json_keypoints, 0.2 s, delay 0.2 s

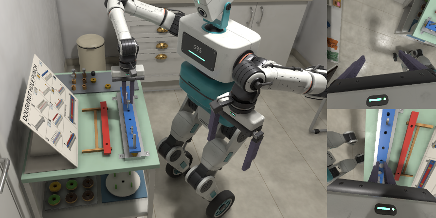R 417 -109 112, 0 0 -100, 89 -45 0, 17. L 430 449 300, 0 0 -100, 0 -100 0, 128. Base. Camera 998 816 972, -50 -59 -64, -79 61 6
{"right": {"points": [417.4, -108.9, 232.0, 400.8, -100.6, 112.0, 433.8, -117.3, 112.0]}, "left": {"points": [430.0, 449.6, 420.1, 430.0, 375.4, 300.3, 430.0, 523.4, 300.0]}, "base": [0.0, 0.0, 0.000]}

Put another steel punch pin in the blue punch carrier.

{"right": {"points": [417.5, -108.9, 220.0, 402.7, -101.5, 100.0, 432.1, -116.4, 100.0]}, "left": {"points": [430.2, 449.7, 420.3, 430.1, 375.4, 300.5, 430.1, 523.4, 300.2]}, "base": [-0.3, 0.0, 0.000]}
